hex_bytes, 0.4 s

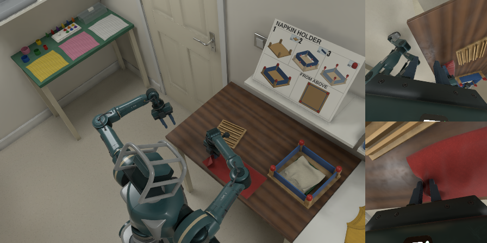R -52 1587 992, -5 100 5, 70 7 -71, 18. L -283 1468 1143, 30 91 -28, 95 -25 21, 40. Base. Camera 2369, -11 78 61, 99 14 0

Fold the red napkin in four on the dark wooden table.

8087AC8077E98137FDBED800800800800800800A35800800800
